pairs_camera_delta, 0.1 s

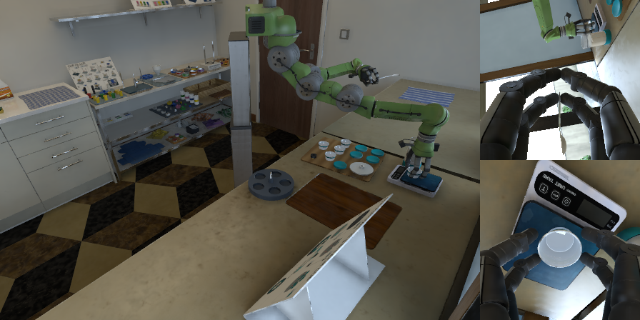R 734 46 1176, 5 84 54, 24 -53 81, 51, tips 19 -34 146, 18 34 146, -18 34 146, -18 -34 146. L 736 -442 1539, 6 57 -82, 26 78 57, 0, tips 18 7 146, 18 -6 146, -18 -7 146, -18 7 146. Base. Camera 759, -5 -84 -54

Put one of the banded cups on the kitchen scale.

R: position x=-1 y=+0 z=+0 grip=+1 thumb thumb_x=+0 thumb_y=+0 thumb_z=+0 index index_x=+0 index_y=+0 index_z=+0 middle middle_x=+0 middle_y=+0 middle_z=+0 ring ring_x=+0 ring_y=+0 ring_z=+0 | L: position x=+0 y=+0 z=+0 rotation rx=+0.0 ry=+0.0 rz=-0.1 thumb thumb_x=+0 thumb_y=-1 thumb_z=-1 index index_x=+0 index_y=+3 index_z=-1 middle middle_x=+0 middle_y=+5 middle_z=-2 ring ring_x=+0 ring_y=-4 ring_z=-2 | base forward=+0 left=+0 turn_left=+0.0
